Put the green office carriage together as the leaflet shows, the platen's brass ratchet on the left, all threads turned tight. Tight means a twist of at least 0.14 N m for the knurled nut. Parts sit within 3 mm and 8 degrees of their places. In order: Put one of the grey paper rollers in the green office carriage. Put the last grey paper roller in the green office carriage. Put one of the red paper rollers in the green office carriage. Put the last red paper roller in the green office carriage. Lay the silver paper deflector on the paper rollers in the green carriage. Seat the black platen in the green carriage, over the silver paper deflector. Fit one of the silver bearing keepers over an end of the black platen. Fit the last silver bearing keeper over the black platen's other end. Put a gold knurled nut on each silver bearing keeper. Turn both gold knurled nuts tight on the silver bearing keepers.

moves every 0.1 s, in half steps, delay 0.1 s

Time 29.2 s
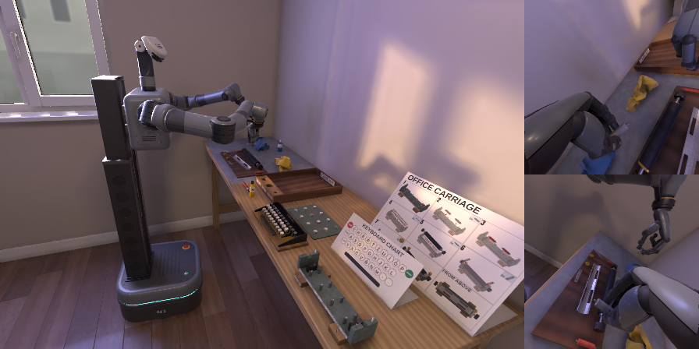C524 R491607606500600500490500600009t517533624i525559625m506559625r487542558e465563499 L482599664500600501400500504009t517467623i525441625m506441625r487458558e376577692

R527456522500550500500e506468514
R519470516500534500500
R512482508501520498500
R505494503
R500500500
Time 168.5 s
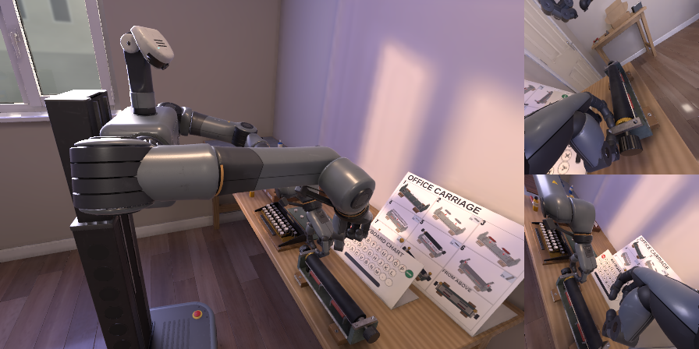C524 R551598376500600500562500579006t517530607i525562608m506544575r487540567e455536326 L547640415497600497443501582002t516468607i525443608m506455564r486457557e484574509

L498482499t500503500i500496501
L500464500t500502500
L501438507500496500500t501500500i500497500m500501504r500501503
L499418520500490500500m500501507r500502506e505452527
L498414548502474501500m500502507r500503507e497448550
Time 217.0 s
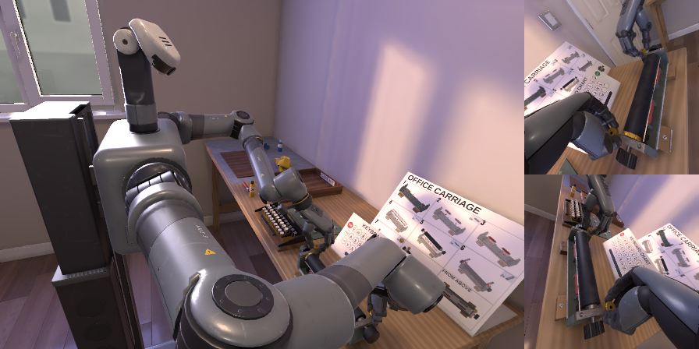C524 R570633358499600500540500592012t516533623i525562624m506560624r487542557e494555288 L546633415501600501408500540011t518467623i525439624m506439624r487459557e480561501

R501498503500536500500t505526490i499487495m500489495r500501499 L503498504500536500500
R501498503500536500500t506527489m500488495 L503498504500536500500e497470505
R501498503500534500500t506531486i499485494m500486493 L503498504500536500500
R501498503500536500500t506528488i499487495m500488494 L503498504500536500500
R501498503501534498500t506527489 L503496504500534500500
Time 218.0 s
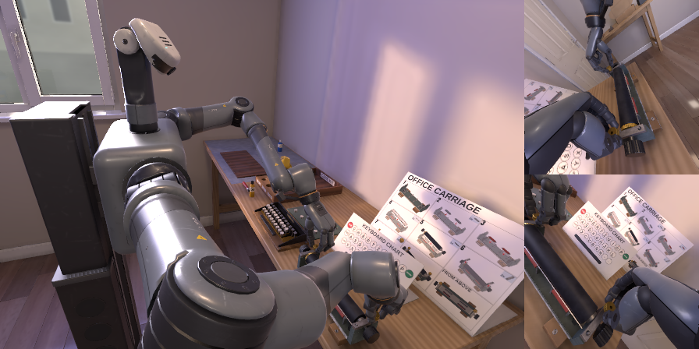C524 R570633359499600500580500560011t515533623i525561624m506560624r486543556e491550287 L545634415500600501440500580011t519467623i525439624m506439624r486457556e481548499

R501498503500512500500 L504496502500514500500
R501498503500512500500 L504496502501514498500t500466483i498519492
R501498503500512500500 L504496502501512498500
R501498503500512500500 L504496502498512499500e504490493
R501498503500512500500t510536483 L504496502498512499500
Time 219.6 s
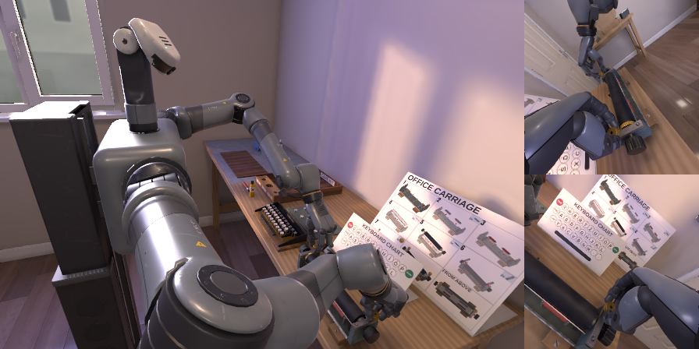C524 R570633359500600501593500536011t515533623i525561624m506560624r486543556e490553286 L545634415500600500452500588014t519468623i525437625m506438624r486457556e482546497

R501498503500540500500t507525491i499488496m500489495 L499496502t499501500i500499500m500498500
R501498503500524500500t501506498i500497499m500497499 Lt499501500i500498500m500498500
Rt500499500i500501500m500501500 Lt499506500i500495500m500494500r500501502
Rt501499500i500502500m500501500 Lt499507500i501495500m500493500r500501505
Rt501499500i500502500m500501500 Lt499505500m500495500r500501505
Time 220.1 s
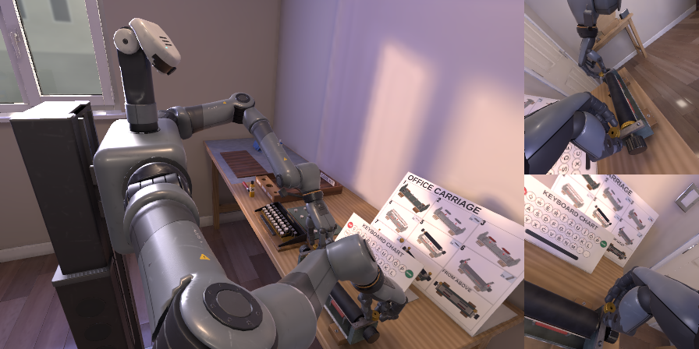C524 R570633359500600502598500518016t514530623i525562624m506562624r486543556e491557286 L545633415500600500452500588025t518473623i525432625m506432624r487458558e482545497

Rt501499500i500503500m500502500 Li500499500m500499500r500501505
Rt501495499i500505500m500505499r500499503 Li500501500r500501505
Rt502495499i500504500m500506499r500498506 Lr500501504
Rt502497500m500504500r500498508 Lr500501504
Rm500501501 Lr500501502
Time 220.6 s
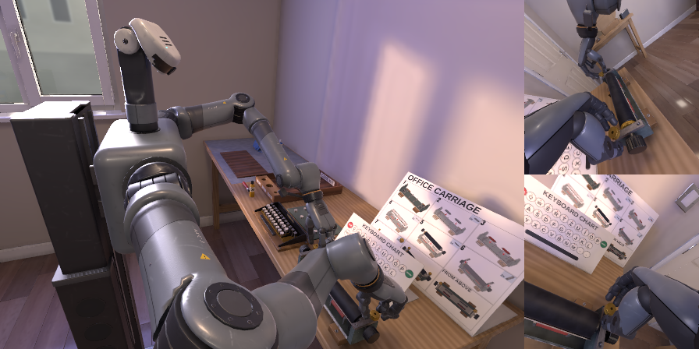C524 R570633359500600502598500518026t516525623i525567624m506568624r487541561e491557286 L545633416500600500452500588028t517476623i525431625m506431624r487459566e481545497

R499500497498490499500t501501501r500500505
R498502499499460502500r500500503
R498502499498432504500
R499500497499426502500
R502498496502434501500
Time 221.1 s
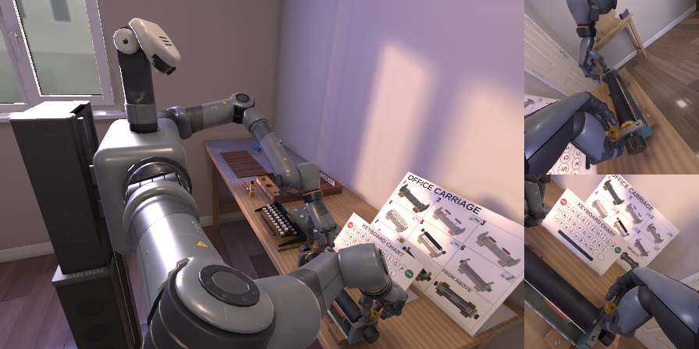C524 R570633359498600500586501551025t517526624i525568624m506568625r487540566e491552286 L545633416500600500452500588028t517476623i525432625m506431624r487460567e481545497

R501500498500440500500
R501500498500440500500
R498500499499436502500
R500500500499430502500
R500502500501426503500
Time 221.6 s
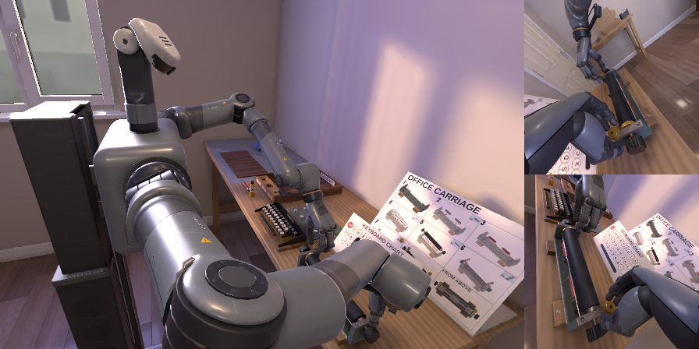C524 R570633358499600499536501593025t517526624i525568624m506568625r487540567e495555288 L545633416500600500452500588028t517476623i525432625m506431624r487460567e482545497

R498502499501412503500
R497500501499404502500
R499500502499436502500
R499500502499474502500
hold
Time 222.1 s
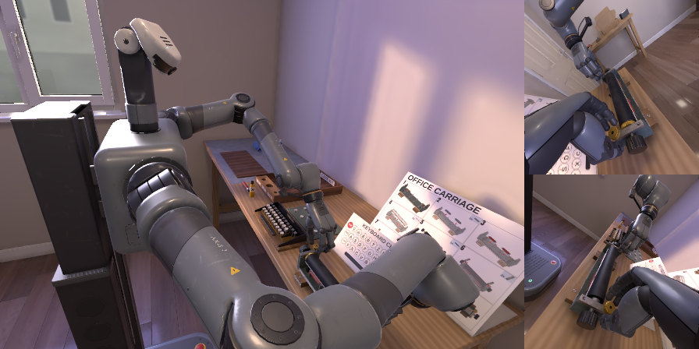C524 R571633359499600500475500597025t517526624i525568624m506568625r487540567e504569294 L546633416500600500452500588028t517476623i525432625m506431624r487460567e482545497

hold
hold
hold
R500500500
hold
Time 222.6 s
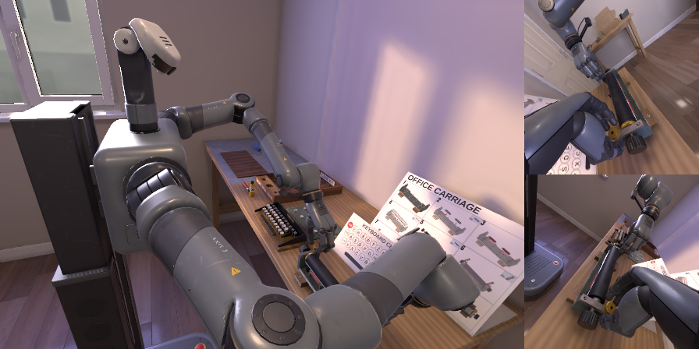C524 R570633359499600500475500597025t517526624i525568624m506568625r487540567e504569294 L545633416500600500452500588028t517476623i525432625m506431624r487460567e482545497

hold
R501498498
R503498499t499505500i500496500m500495500
hold
Rt500505500i500496500m500495500
Rt500505500i500496500m500494500
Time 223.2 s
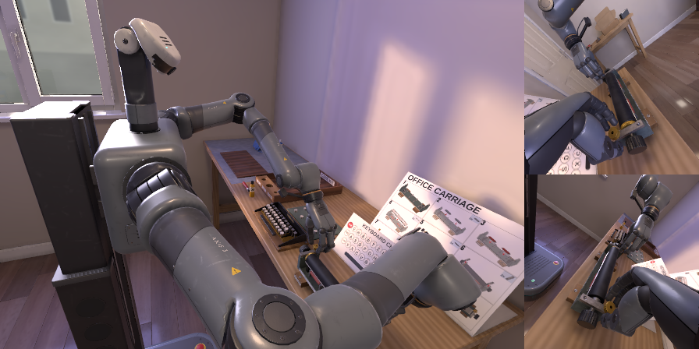C524 R571633358499600500475500597019t517529624i525565624m506564625r487540567e504569295 L545633416500600500452500588028t517476623i525432625m506431624r487460567e482545497

Rt501500500i500501500m500497500
Rt501513496i500495498m500494497r500500499
Rt503527490i499488496m500488494r500500497
Rt504530487i499485495m500487493
R499498502500506500500t503525490i499488496m500489494r500500497
R499498502500520500500t504526489i499486495m500487494r500500497
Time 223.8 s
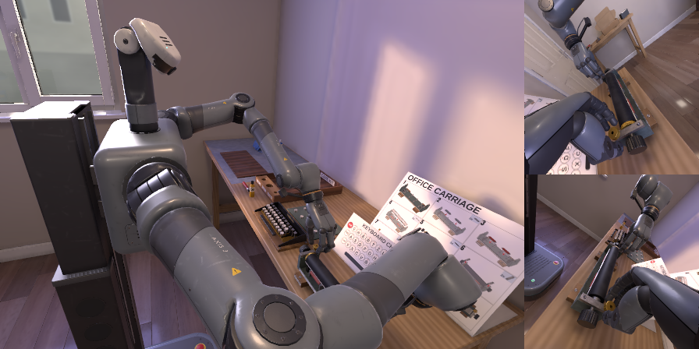C524 R571633358499600500476500597012t516533623i525563624m506561624r487540564e504569295 L545633415500600500452500588028t517476623i525432625m506431624r487460567e482545497

R499498502501532498500t504528488i499485495m500487494
R499498502501536498500t506531486i499483494m500485493r500500497
R499498502500536500500t507535483i499482493m500484492r500500497
R499498502500536500500t509535483m500483492
R499498502500532500500m500484492r500501497e485468490
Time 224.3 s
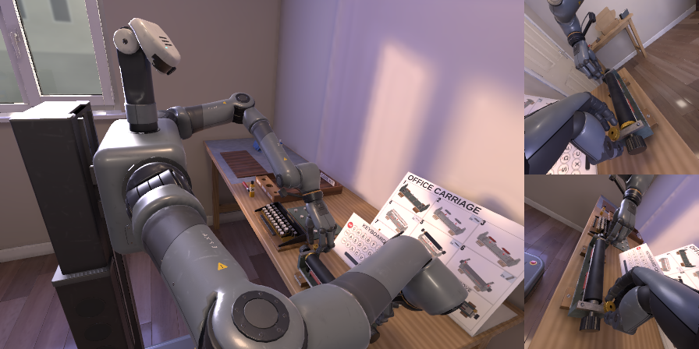C524 R571633358499600500509500600011t512534623i525562624m506560624r487541559e498562290 L545633415500600500452500588028t517476623i525432625m506431624r487460567e482545497

R499498502501522498500t511535483
R499498502501514498500
R497498501500512500500
R496498503500512500500t513535483i498481493m500487494r500501499
R496498503500512500500
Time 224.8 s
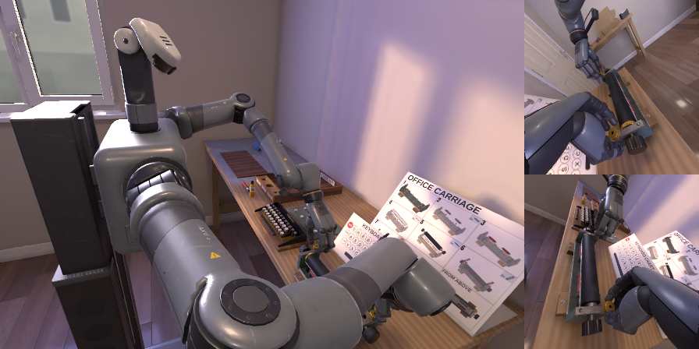C524 R571633358499600501525500597010t512534623i525562624m506558623r487542557e496558289 L546633415500600500452500588028t517476623i525432625m506431624r487460567e482545497

R496498503498512499500
R498498504498512499500
R499500502500512500500
R499500502500512500500
R499498502500512500500t512536481
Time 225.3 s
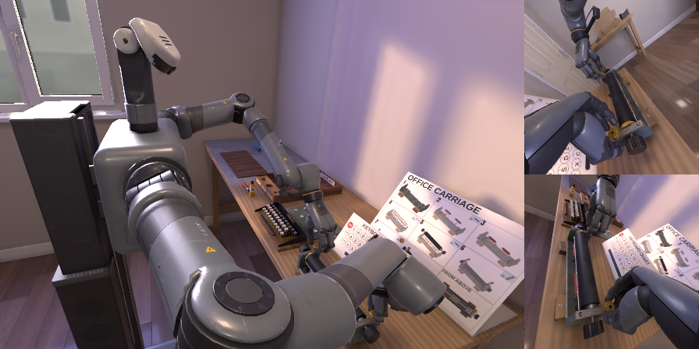C524 R571633358499600500536500593010t514533623i525562624m506558624r486542556e495555288 L545633415500600500452500588028t517476623i525432625m506431624r487460567e482545497

R500500500500498500500
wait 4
R499498502t509526490i499486495m500491496
Rt503508498i500496499m500497499
R499496502t500499500i500501500m500501500
R499496502t500499500i500502500m500501500
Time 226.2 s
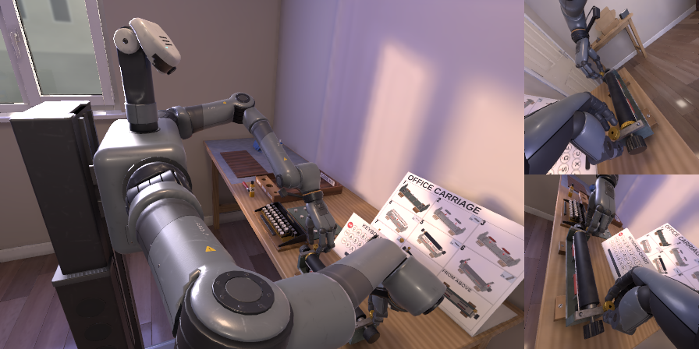C524 R571633358499600501534500594012t515532623i525563625m506559624r486542556e495556288 L545633415500600500452500588028t517476623i525432625m506431624r487460567e482545497

Rt500499500i500502500m500502500
Rt500499500i500502500m500502500
Rt501494499i501506500m500507500r500499502
Rt502493500i500505500m500509500r500499505
Rt502495500i500502500m500507500r500497506
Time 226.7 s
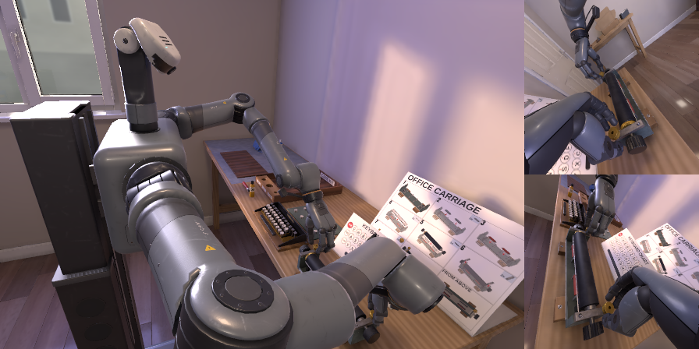C524 R571632359499600500535500594025t515526623i526569625m506566624r487542558e495555288 L545633416500600500452500588028t517476623i525432625m506431624r487460567e482545497

R500496500t501499500m500503500r500498506 L500496500
R500480500t501501500r500499505 L500480500
R502456496r500501504 L498456504
R512430481r500501503 L494428521
R522414464t500496500i500503500m500503500 L489412544t500503501i500496500m500497501
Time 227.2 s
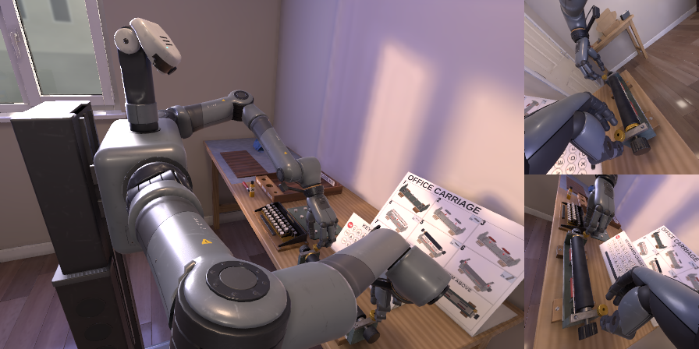C524 R572623357499600500535500594027t517525623i526569625m506569624r487540566e494551288 L545624418501600500452500588028t517476623i525432625m506431624r487460567e478541500

R537420440t500491500i501509500m500509500 L487420572t500509500i501491500m500491501e445468547
R548440426t500489500i501511500m500511500 L485440589t500510500i501489500m500489500e439480550
R543464436 L488462574499500502500m500492500e449490539
R529478456 L492476552t500504500
R513490478 L496490525
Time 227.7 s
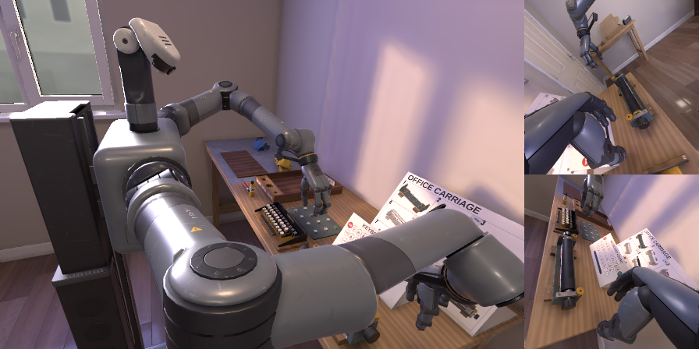C524 R582608341499600501534500594049t517514623i527580625m506580624r487541567e494549289 L542609436501600500452501588049t517485624i527420625m506420625r487460567e465536511

L497498510
L499500502
hold
hold
hold
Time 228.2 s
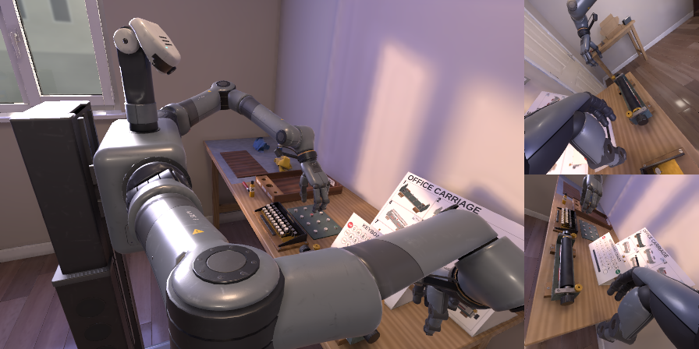C524 R583608340499600501534500594050t517514623i527580625m506580624r487541567e494549289 L542609437500600500452500588050t517486624i527420625m506420625r487460567e464537512

hold
hold
hold
hold
hold
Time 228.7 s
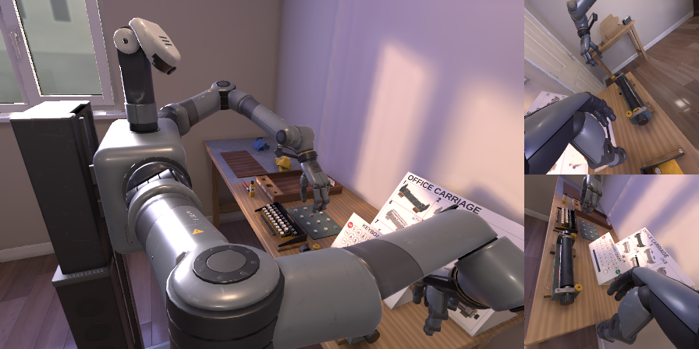C524 R583608340499600500535500594050t517514623i527580625m506580624r487541567e494549289 L542609437500600500452500588050t517486624i527420625m506420625r487460567e464536512

done
